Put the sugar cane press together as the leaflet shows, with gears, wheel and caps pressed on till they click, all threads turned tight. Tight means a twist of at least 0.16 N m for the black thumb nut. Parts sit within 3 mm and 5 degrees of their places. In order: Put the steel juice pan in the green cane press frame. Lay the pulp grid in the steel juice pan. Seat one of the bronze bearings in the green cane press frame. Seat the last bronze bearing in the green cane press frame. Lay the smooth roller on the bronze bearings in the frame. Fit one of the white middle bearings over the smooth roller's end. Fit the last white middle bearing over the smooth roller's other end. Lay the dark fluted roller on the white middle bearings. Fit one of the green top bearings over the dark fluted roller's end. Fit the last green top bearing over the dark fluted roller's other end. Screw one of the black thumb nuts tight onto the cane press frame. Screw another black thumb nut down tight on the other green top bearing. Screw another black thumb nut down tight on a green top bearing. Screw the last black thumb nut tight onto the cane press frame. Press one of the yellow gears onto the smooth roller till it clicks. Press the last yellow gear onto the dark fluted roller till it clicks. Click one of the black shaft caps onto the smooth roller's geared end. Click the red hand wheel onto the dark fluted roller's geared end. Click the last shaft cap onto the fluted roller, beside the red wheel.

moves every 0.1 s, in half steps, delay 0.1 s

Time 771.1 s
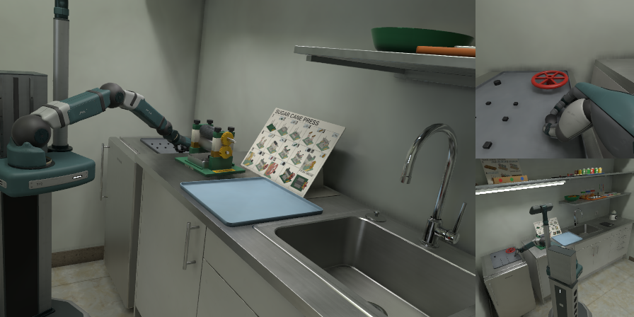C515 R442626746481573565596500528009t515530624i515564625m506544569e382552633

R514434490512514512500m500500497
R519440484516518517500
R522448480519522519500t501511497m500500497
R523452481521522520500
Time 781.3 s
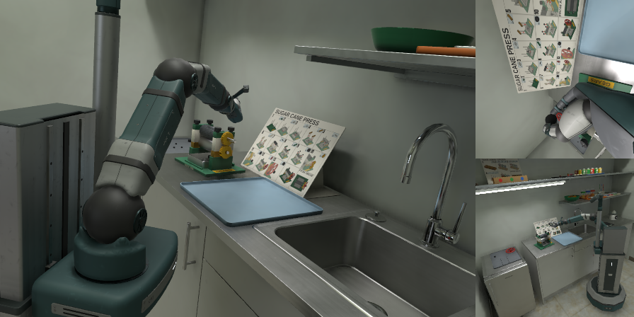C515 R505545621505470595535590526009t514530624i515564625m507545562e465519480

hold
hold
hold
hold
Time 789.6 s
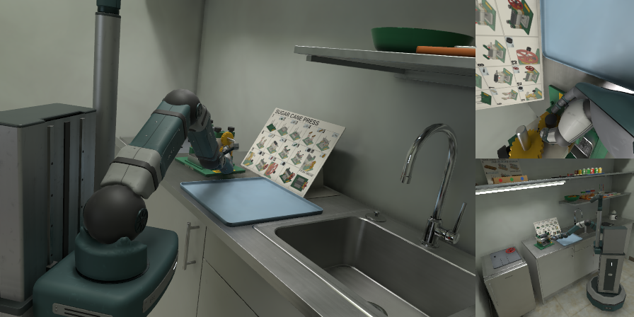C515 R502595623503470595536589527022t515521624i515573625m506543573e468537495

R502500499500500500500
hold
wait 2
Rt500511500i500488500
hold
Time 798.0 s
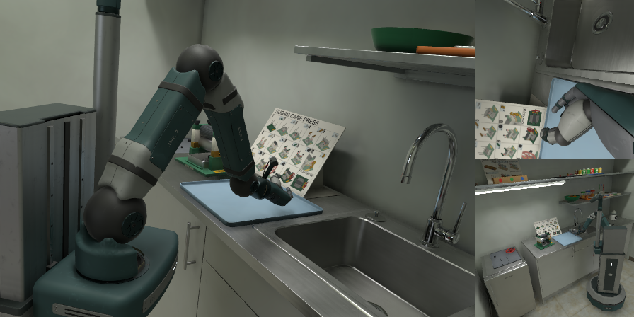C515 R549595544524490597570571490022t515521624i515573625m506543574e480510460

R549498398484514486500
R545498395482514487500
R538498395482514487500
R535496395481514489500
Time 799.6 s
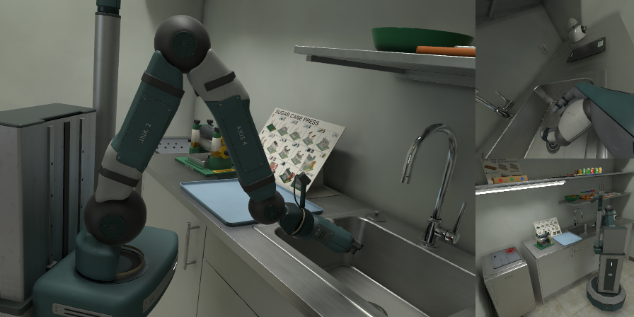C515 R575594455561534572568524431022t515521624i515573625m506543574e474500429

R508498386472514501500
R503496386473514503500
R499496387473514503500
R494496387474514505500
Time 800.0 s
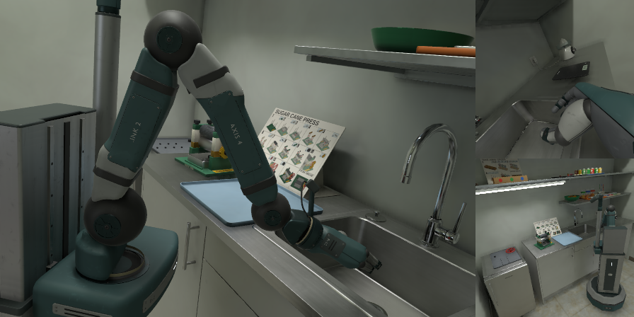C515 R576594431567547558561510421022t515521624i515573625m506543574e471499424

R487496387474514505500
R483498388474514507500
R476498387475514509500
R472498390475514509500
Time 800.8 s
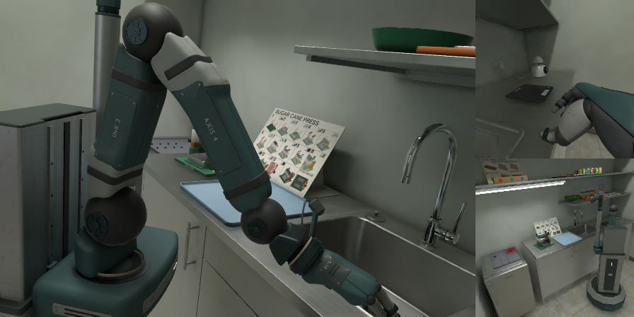C515 R566594386567570524546485413022t515521624i515573625m506543574e463497419

R445498400477512517500
R442496402479512516500
R437496405479512516500
R432498408479512518500
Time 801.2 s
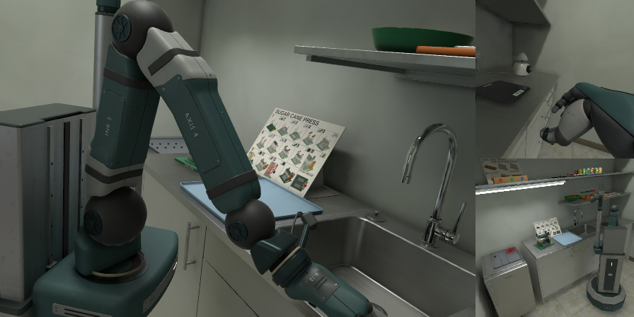C515 R555594365560580506541476412022t515521624i515573625m506543574e459497419

R428498410480510520500
R425498415481510522500
R421498420482510521500
R415498423483510522500
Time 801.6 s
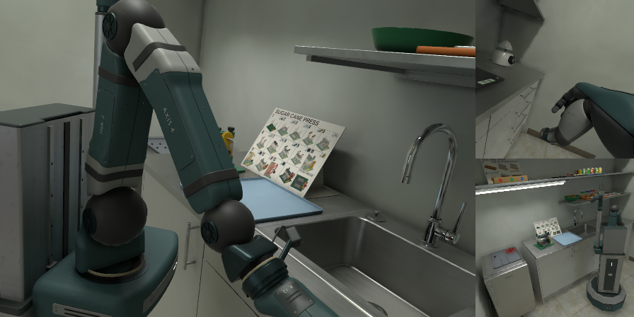C515 R540594348548587491539469413022t515521624i515573625m506543574e455497419

R413498427485510524500
R411498431485510524500
R430498450489508519500
R463500476
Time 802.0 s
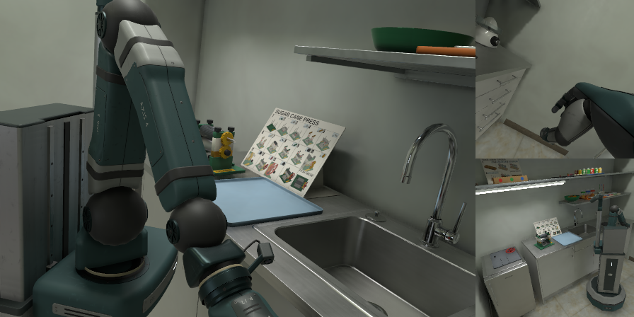C515 R522594333532592478539466414022t515521624i515573625m506543574e453496420

hold
R497500495
hold
R474498486497502507500
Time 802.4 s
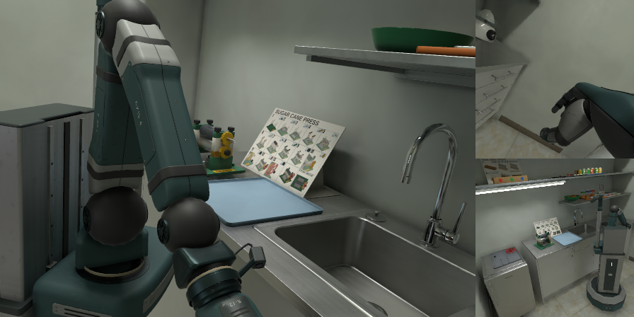C515 R519594331530593477539466414022t515521624i515573625m506543574e452496421

R438498466492506517500
R412498454491508523500
R402500454490508525500
R396500460491508527500
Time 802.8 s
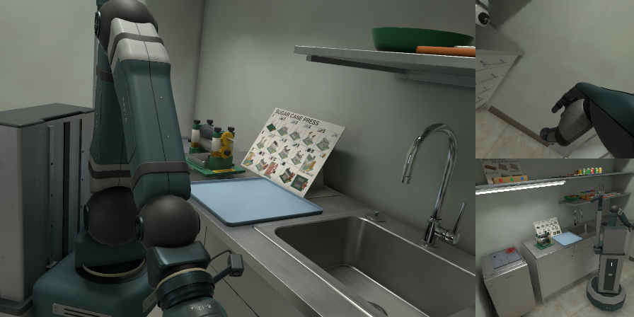C515 R505594324518594472539467414022t515521624i515573625m506543574e451496422

R395500465493508526500
R391500470494508528500
R390500476495508529500
R388500481497508528500
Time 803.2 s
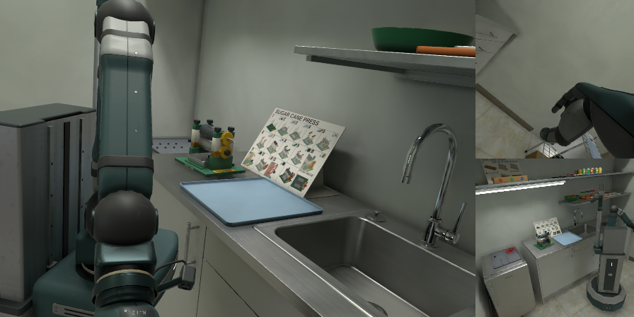C515 R483594317498594466541470414022t515521624i515573625m506543574e450496423

R387500487497508528500
R386500492499506529500
R386502499502506529500
R385502505502506529500
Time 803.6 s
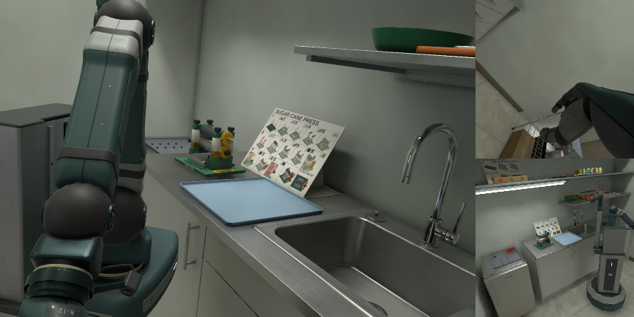C515 R460594315478591466542477412022t515521624i515573625m506543574e450496426

R384500512502506529500
R386500518504506528500
R390502525506506527500
R399502527506506525500
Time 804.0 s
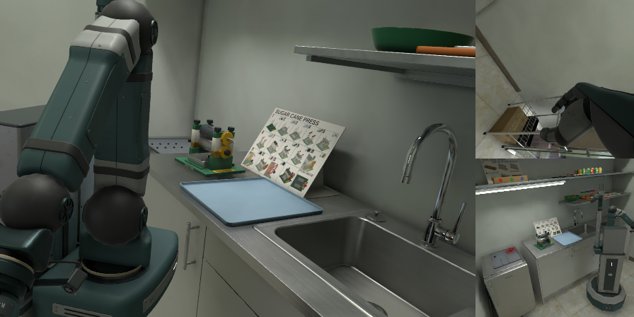C515 R437594318459586469542488410022t515521624i515573625m506543574e450496428

R412500525507506522500
R430500524506504517500
R445502521507504515500
R462502515
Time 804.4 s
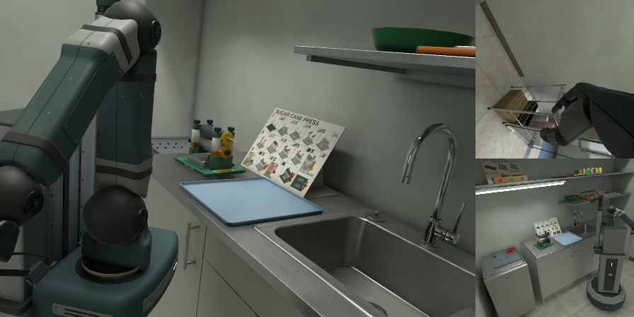C515 R420594323446580474540498408022t515521624i515573625m506543574e451496430

R481500507
R494500502501500502500
hold
R498500501
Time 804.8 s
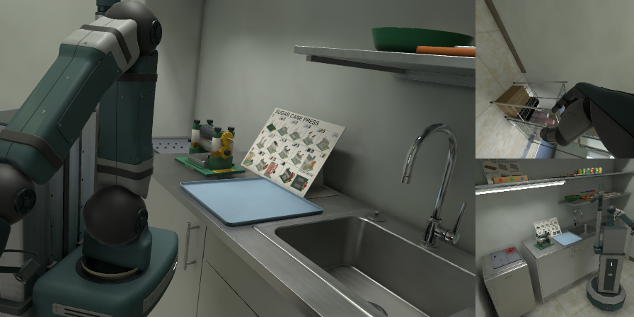C515 R417594325444579476540500408022t515521624i515573625m506543574e451496430

hold
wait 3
B500500503
B499500508
B499500514
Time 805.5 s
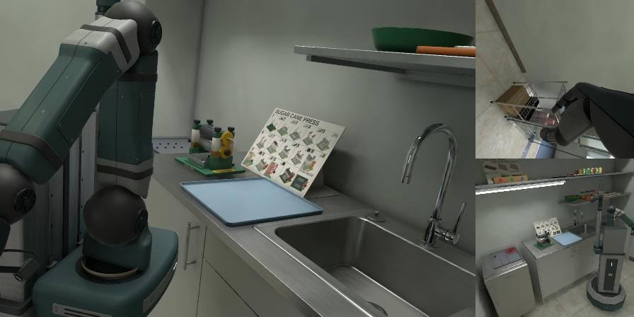C515 R417594325444579476540500408022t515521624i515573625m506543574e452496430

B499500519
B499500525
B498500530
R500500500 B498500534
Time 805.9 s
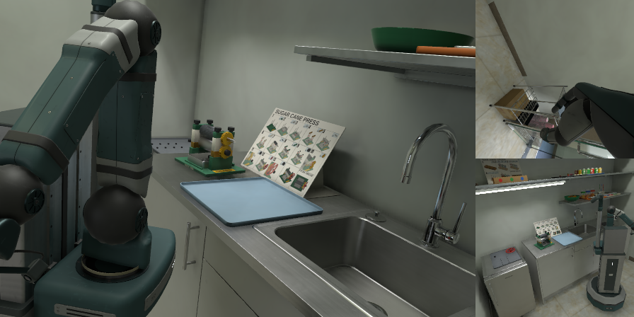C515 R422594324445579473545500410022t515521624i515573625m506543574e451496431

B497500539
R502500499 B497500544
B497500549
B497500554
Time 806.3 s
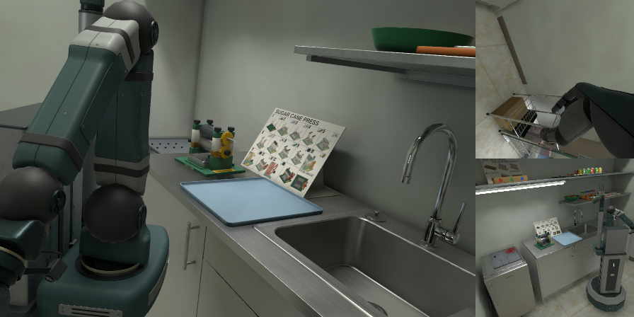C515 R433594323449579467554500416022t515521624i515573625m506543574e449496433

B496500558
B496500561
B496500565
B496500569
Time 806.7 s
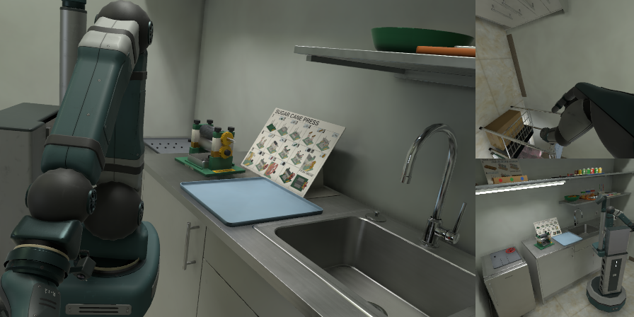C515 R449594325455579459568500427022t515521624i515573625m506543574e446496435

R502500500 B495500571
B495500575
B495500578
B495500580
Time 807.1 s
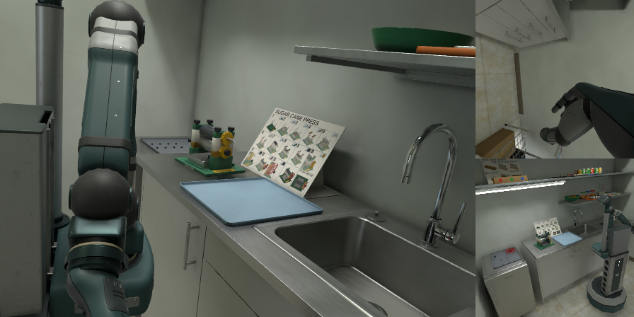C515 R468594330465579450582500443022t515521624i515573625m506543574e442496437

B494500582
B494500585
B494500586
R501500502 B495500587
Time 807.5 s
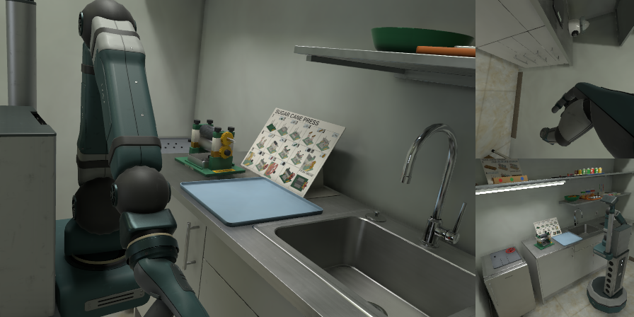C515 R489594341478579443593500464022t515521624i515573625m506543574e437496439

B494500588
B494500588
B494500589
B494500589
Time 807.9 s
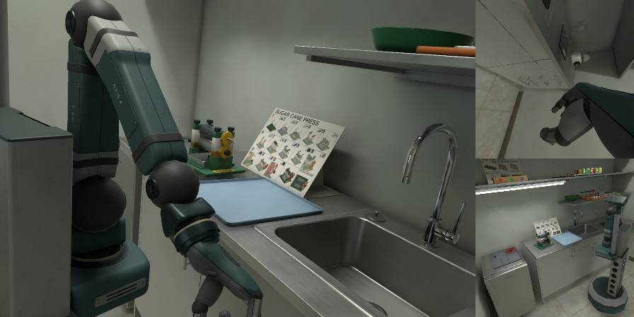C515 R506594358493579439599500489022t515521624i515573625m506543574e432496439

B494500588
B494500587
B494500586
B495500585
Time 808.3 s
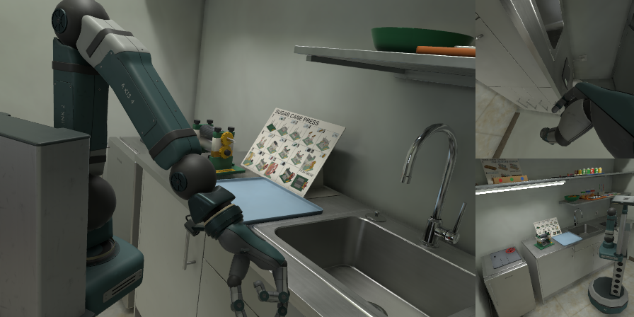C515 R519594379509579440599500515022t515521624i515573625m506543574e426496438

B495500583
B495500580
B494500578
B494500576
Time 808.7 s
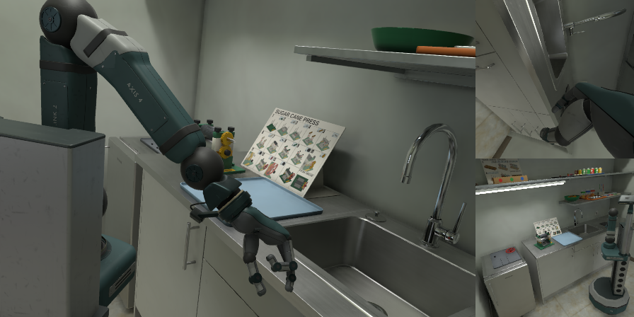C515 R526594401524579444592500539022t515521624i515573625m506543574e421496436

B495500572
B496500568
B496500564
R500500500 B495500561
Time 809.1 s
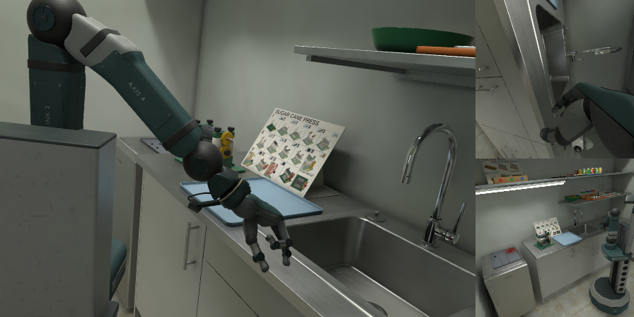C515 R528594421535579450582500558022t515521624i515573625m506543574e418496433

B496500557
B496500553
B497500547
R502500500 B497500542
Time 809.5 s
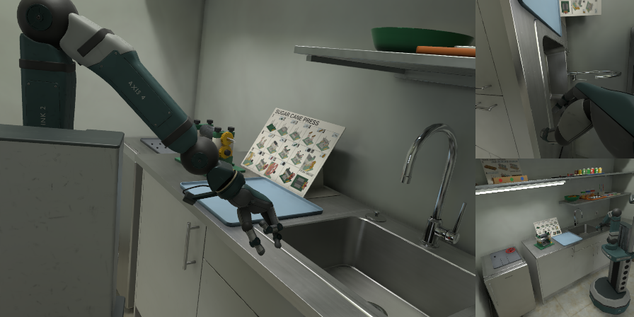C515 R526594437543579457571500571022t515521624i515573625m506543574e415496430

B497500538
R500500500 B497500533
B498500528
B499500522
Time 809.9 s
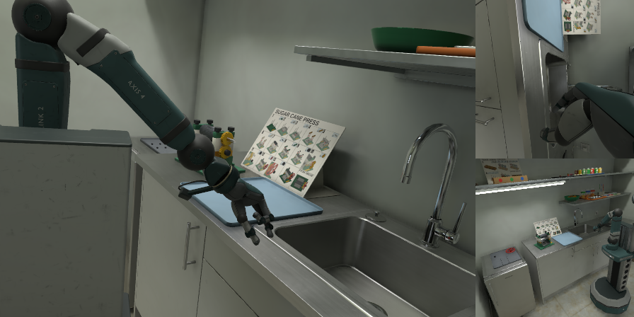C515 R523594448548579462562500579022t515521624i515573625m506543574e414496428

B499500517
B499500512
R500500498 B499500507
hold
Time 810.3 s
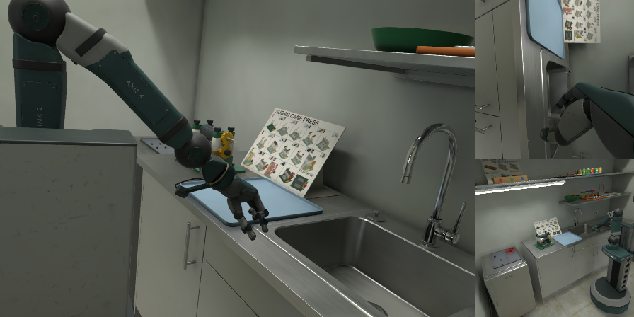C515 R521594453550579465557500582022t515521624i515573625m506543574e414496427

hold
hold
B501500500
B503500500
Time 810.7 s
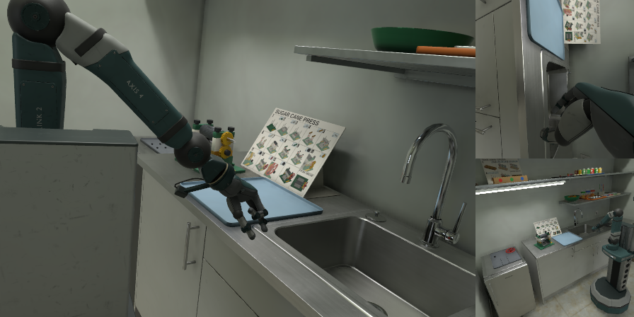C515 R521594453550579465557500582022t515521624i515573625m506543574e414496427

B507500500
B511500500
B516500500
B520500500
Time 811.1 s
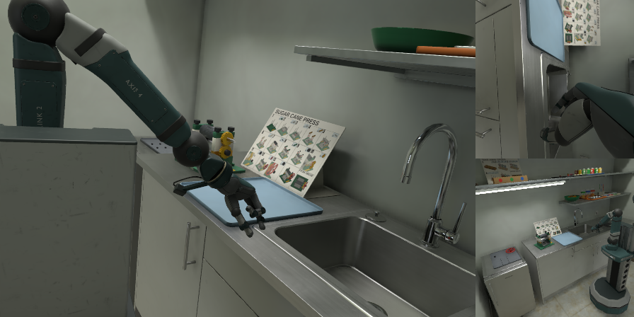C515 R520594456550579465557500582022t515521624i515573625m506543574e413496429

B524500500
B527500500
B531500501
B535500501
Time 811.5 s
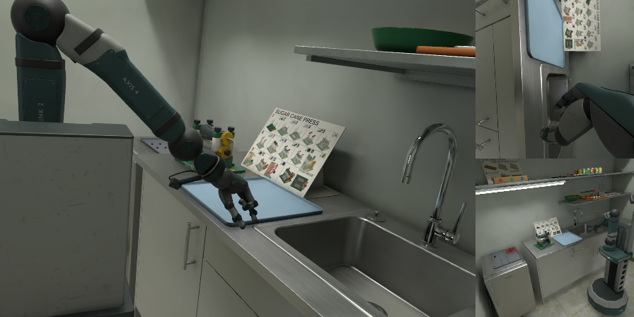C515 R515594467551579465556500583022t515521624i515573625m506543574e409496438

B539500501
B542500502
B545500503
B549500503
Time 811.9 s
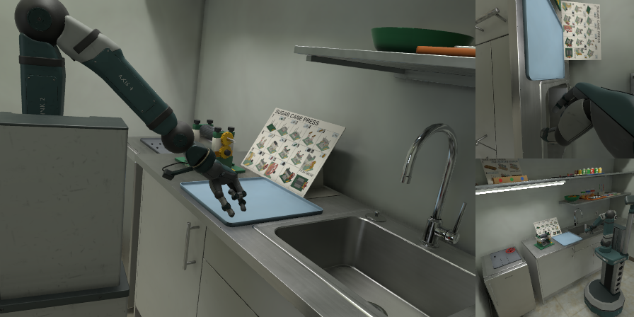C515 R509594483551579466556500583022t515521624i515573625m506543574e402496453

B552500503
B555500504
B558500504
B560500504
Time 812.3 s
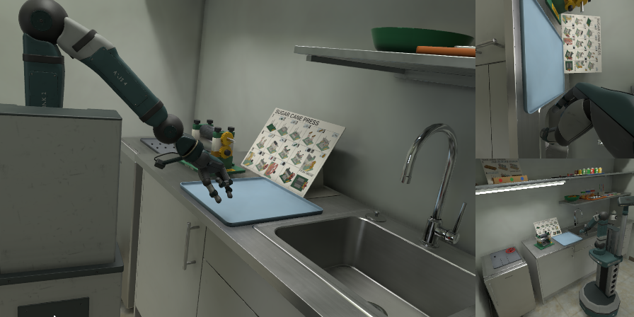C515 R499594505551579466555500583022t515521624i515573625m506543574e394496473

B563500505
B565500505
B567500505
B569500505
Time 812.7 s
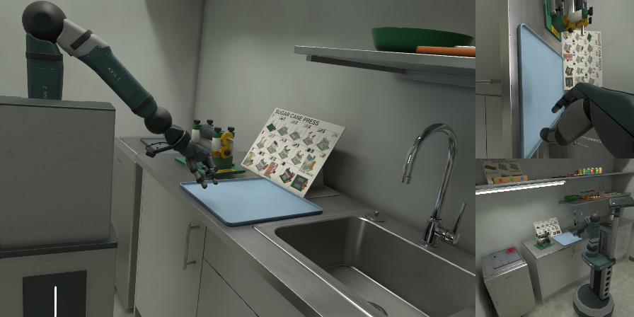C515 R488594531551579467554500584022t515521624i515573625m506543574e383496498

B571500505
B573500505
B574500505
B575500505
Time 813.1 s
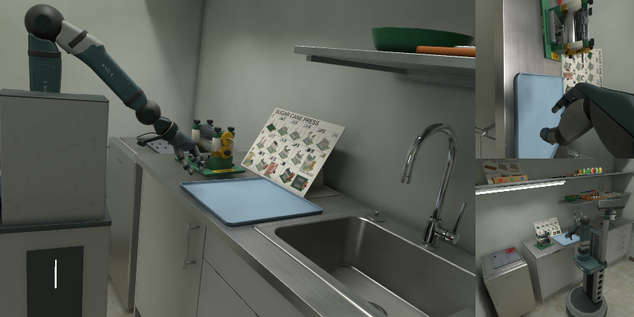C515 R474594560552579467553500585022t515521624i515573625m506543574e370496525

B575501505
B576501506
B577500504
B577500503
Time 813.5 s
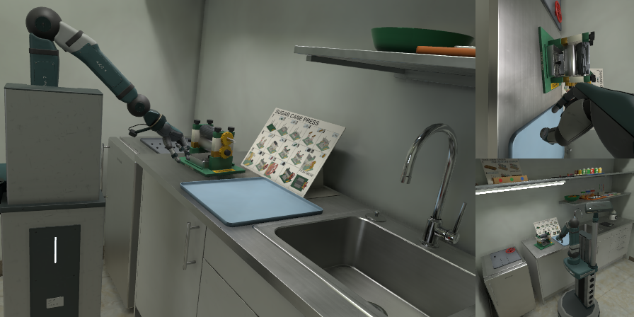C515 R460594591552579468552500586022t515521624i515573625m506543574e356496554

B578500505
B577501506
B576501506
B576500504
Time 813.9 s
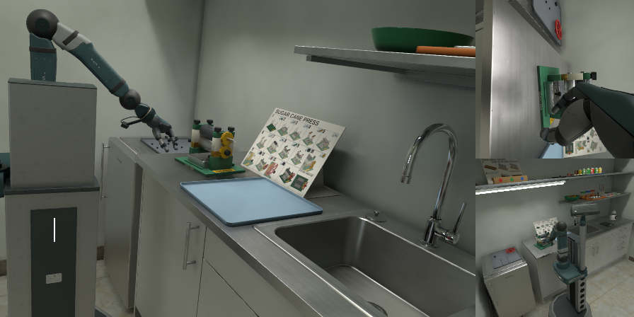C515 R444594622553579469550500587022t515521624i515573625m506543574e341496584

B575500503
B574500505
B573501505
B571500505
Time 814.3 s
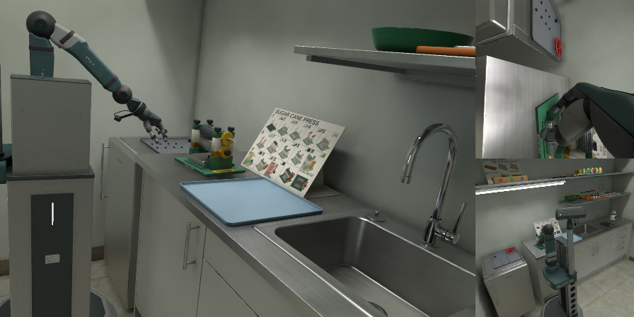C515 R429594652553579470549500587022t515521624i515573625m506543574e326496612

B569500504
B567500504
B565500505
B563500504
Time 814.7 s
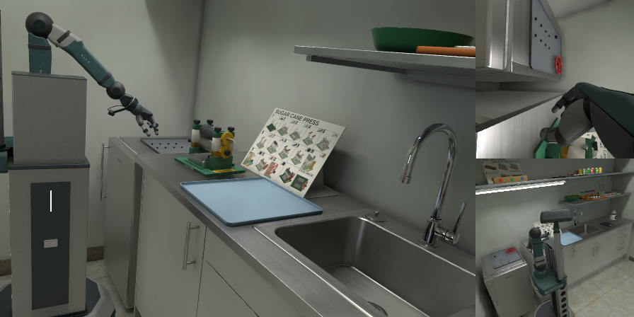C515 R415594679554579470548500588022t515521624i515573625m506543574e312496639

B561501505
B558501504
B555500502
B552500501
